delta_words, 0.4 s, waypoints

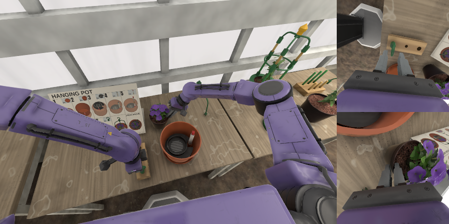R 2 659 459, -53 84 -9, -83 -54 -14, 13. L -123 582 154, 1 100 0, -25 0 97, 30. Base. Head -10 54. Camera 741, 0 81 59, 100 0 0

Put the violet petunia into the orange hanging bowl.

R right 2 up 58 near 7 ccw 5 close 4 L right 0 B500500500
